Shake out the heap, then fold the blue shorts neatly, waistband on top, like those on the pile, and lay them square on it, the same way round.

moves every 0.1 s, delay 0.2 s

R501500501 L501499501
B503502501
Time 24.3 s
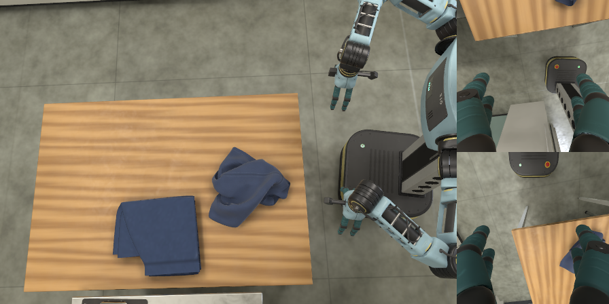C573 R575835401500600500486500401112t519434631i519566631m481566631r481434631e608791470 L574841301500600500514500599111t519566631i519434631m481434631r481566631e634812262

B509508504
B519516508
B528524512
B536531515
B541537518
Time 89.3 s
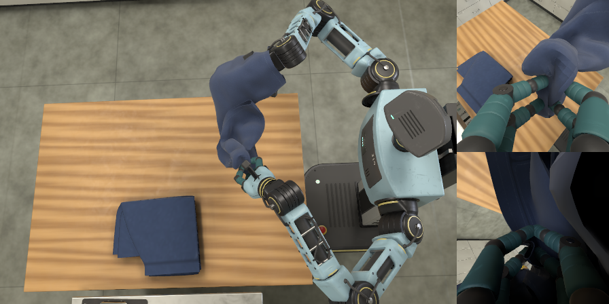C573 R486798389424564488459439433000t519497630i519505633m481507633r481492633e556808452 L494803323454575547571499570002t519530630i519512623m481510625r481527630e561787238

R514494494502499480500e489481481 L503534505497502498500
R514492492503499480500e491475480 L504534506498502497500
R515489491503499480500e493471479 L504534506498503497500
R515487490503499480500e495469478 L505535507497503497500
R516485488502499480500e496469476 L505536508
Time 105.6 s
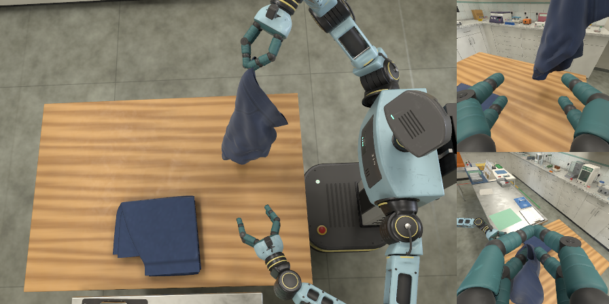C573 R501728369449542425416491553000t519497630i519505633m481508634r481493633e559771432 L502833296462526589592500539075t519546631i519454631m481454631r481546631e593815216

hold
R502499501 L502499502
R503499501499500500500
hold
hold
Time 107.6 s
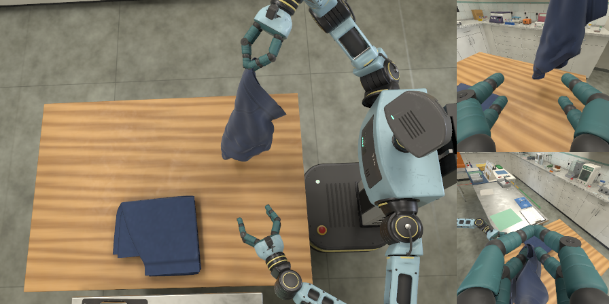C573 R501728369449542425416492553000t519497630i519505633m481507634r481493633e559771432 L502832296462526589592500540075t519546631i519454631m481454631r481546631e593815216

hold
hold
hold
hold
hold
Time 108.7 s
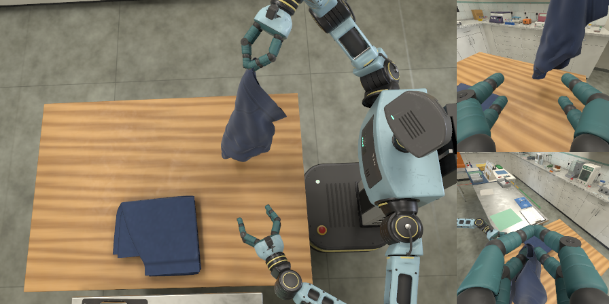C573 R501728369449542425416492553000t519497630i519505633m481507633r481493633e559771432 L502832296462526589592500540075t519546631i519454631m481454631r481546631e593815216

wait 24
Rm500456462
hold
hold
hold
hold
hold
hold
hold
hold
hold
hold
hold
hold
hold
hold
hold
hold
hold
hold
hold
hold
hold
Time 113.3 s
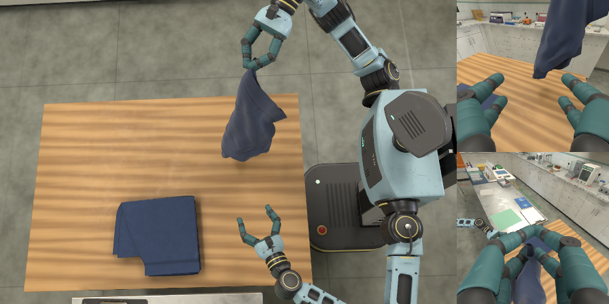C573 R501728368449542425415492553000t519497630i519505633m481506633r481493633e559771432 L502832296462526589592500540075t519546631i519454631m481454631r481546631e593815216

hold
hold
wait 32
R500499501500503500500 L501497502t500488500i500513501m500512500r500489500
R498500501500505500500 L500494504499499500500
R495500500500509500500 L498489507498498499500t500490500i500511500r500489500
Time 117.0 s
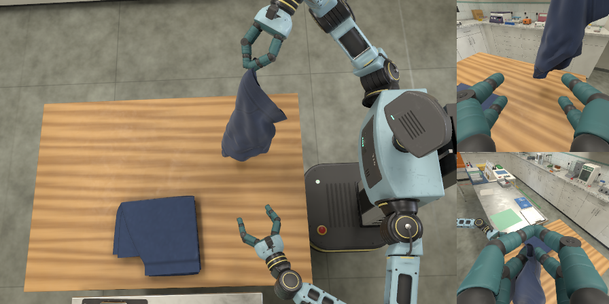C573 R501728369449542425416492553000t519497630i519505633m481506633r481493633e559771432 L502832296462526589592500540074t519545631i519454631m481455631r481546631e593815216

R493500500500512500500 L497486509498498499500t500493499i500512499m500512499r500488499
R492501499500514500500 L497484510498497499500t500499500i500502500m500502500r500497500
R491501500500515501500 L497483511498497499500
R491502500500515501500 L497484512498497499500r500502500
R490501500500515501500 L497484513498497499500m500499500
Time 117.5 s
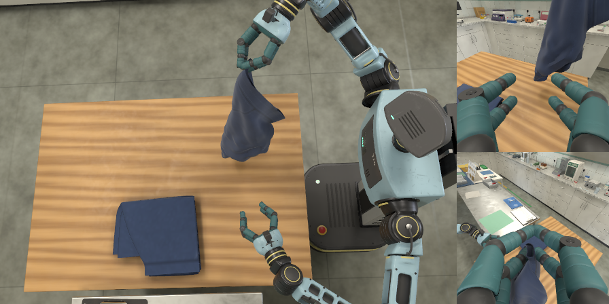C573 R498728368439543434424492565000t519497630i519505633m481506633r481493633e560771432 L501828299460528587591500542047t519532631i519469631m481469631r481531631e592815216

R490501500500515500500 L498484514498497499500
R490501499500515500500 L499484514498497499500
R491502499500515500500 L500485514498497499500
R491502499500515500500 L501485515498497499500
R491502499500515501500 L502486516498497500500e490490504
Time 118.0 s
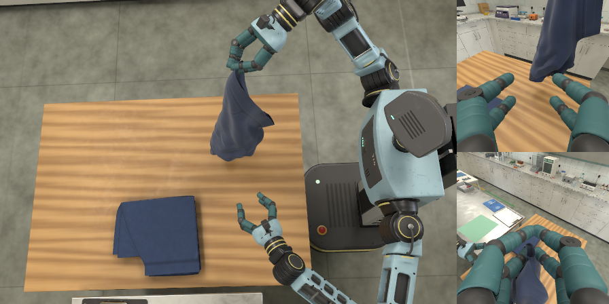C573 R492729368425543449440492580000t519497630i519506633m481506633r481493633e561769431 L500821304457532584589499546050t519533631i519467631m481467631r481533631e588813217

R490502500500515501500 L502485516498497500500
R490503500500515501500 L503486516499497500500
R490503500500515500500e504491489 L503486517499497499500
R491503499500515500500 L503487518499497499500
R490503499500516500500 L503487519499497500500
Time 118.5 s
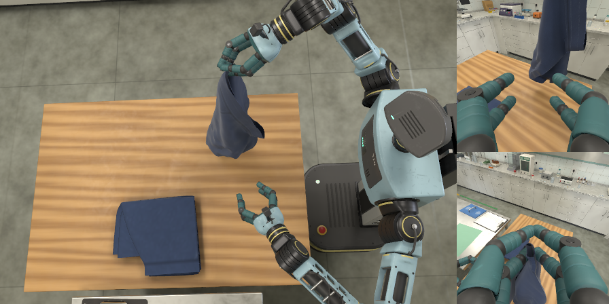C573 R487731368416542466459492591000t519497630i519506633m481506633r481493633e561766427 L500816311453535581587500550050t519533631i519467631m481467631r481533631e585809218

R491503499500515501500 L503487519499497500500
R490504499500515501500 L504487520499497500500
R490504499500515500500 L504487521499497500500
R490504499500515500500 L504488522500497500500
R490504499500515500500 L504488523500497500500
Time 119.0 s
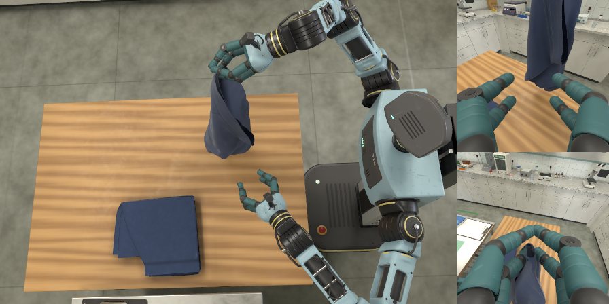C573 R482733368411542485480492598000t519497630i519506633m481506633r481493633e562763422 L501810318450537579584500554050t519533631i519467631m481467631r481533631e580805220

R491504499500515501500 L504488523500497500500
R493504500500513501500 L504490519
R495503500500509501500 L503493515499498500500
hold
R500500501500502500500
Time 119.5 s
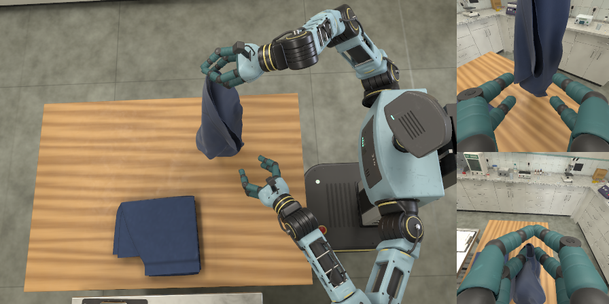C573 R477735368410542503499492600000t519497630i519506633m481506633r481493633e561761413 L502806326447537577582500557050t519533631i519467631m481467631r481533631e575800223

L502499502500500500500
hold
hold
hold
hold
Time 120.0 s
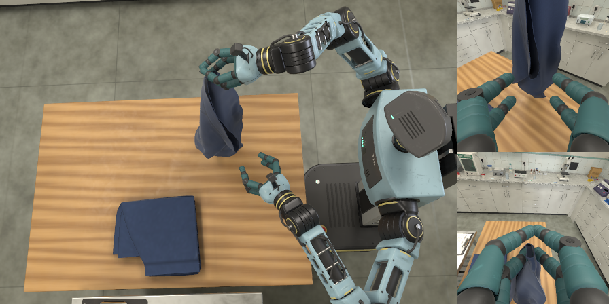C573 R476735368410543507503492600000t519497630i519506633m481506633r481493633e561761411 L502805328447538576582500558050t519533631i519467631m481467631r481533631e574798224

hold
hold
hold
hold
hold
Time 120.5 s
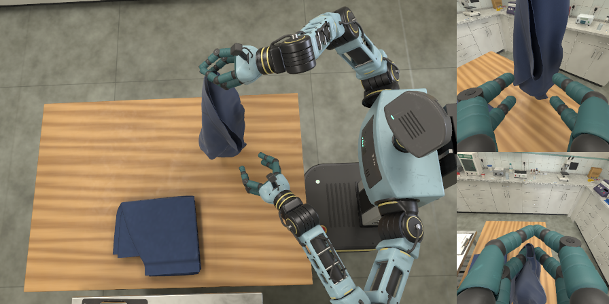C573 R476735368410543507503492600000t519497630i519506633m481506633r481493633e561761411 L502805328447538576582500558050t519533631i519467631m481467631r481533631e574799224

hold
hold
hold
hold
hold
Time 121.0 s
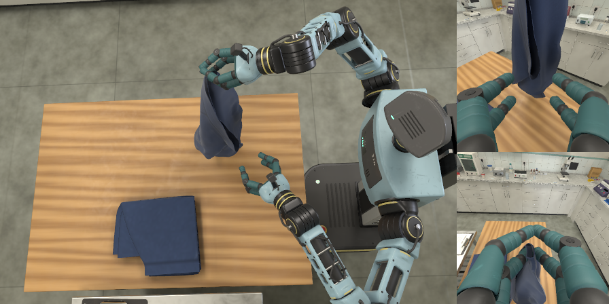C573 R476735368410543507503492600000t519497630i519506633m481506633r481493633e561761411 L502805328447538576582500558050t519533631i519467631m481467631r481533631e574799224

hold
hold
hold
hold
hold
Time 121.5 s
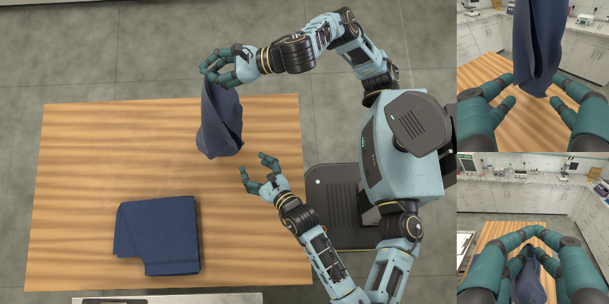C573 R476735368410542507503492600000t519497630i519506633m481506633r481493633e561761411 L502805328447538576582500558050t519533631i519467631m481467631r481533631e574799224

hold
hold
hold
hold
hold
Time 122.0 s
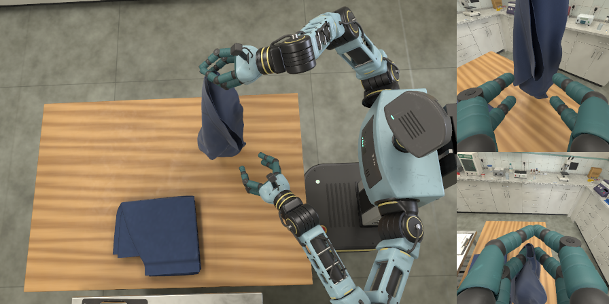C573 R476735368410543507503492600000t519497630i519506633m481506633r481493633e561761411 L502805328447538576582500558050t519533631i519467631m481467631r481533631e574799224

hold
hold
hold
hold
hold
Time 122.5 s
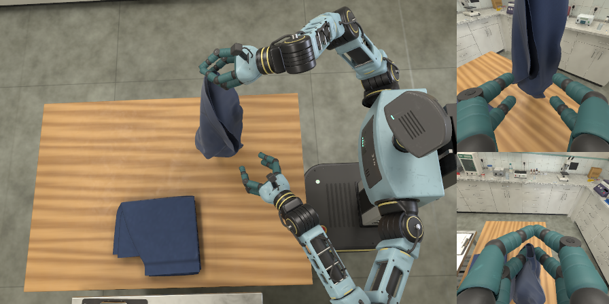C573 R476735368410543507503492600000t519497630i519506633m481506633r481493633e561761411 L502805328447538576582500558050t519533631i519467631m481467631r481533631e574799224

hold
hold
hold
hold
hold
hold
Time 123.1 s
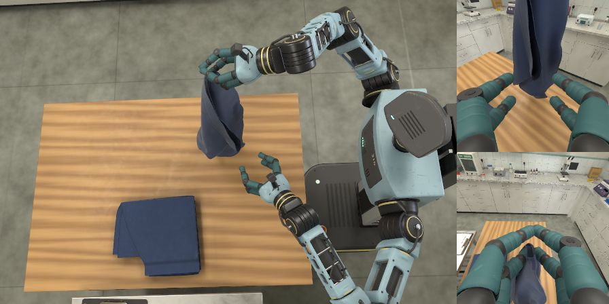C573 R476735368410543507503492600000t519497630i519506633m481506633r481493633e561761411 L502805328447538576582500558050t519533631i519467631m481467631r481533631e574799224

hold
hold
hold
hold
hold
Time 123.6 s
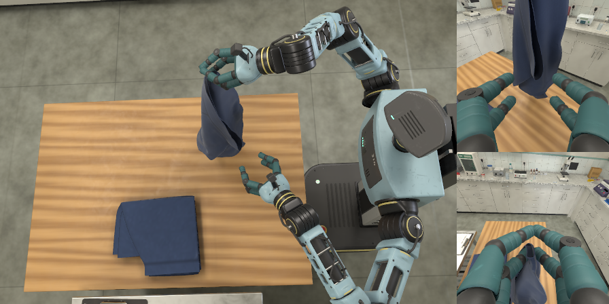C573 R476735368410543507503492600000t519497630i519506633m481506633r481493633e561761411 L502805328447538576582500558050t519533631i519467631m481467631r481533631e574799224

hold
hold
hold
hold
hold
hold
